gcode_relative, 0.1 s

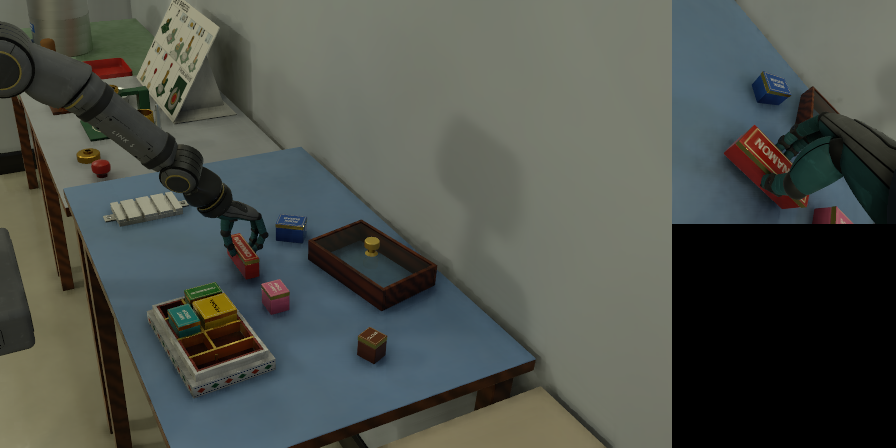R 552 -42 46, 0 0 -100, 100 1 0, 23, tips 13 20 105, 20 56 106, 5 56 106. Base. Camera 153 -1139 771, 41 76 -50, 89 -46 3

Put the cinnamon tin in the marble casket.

G91 G1 X-6.3 Y-13.3 Z17.2 A-0.1 B-0.1 C-4.2 S8.2
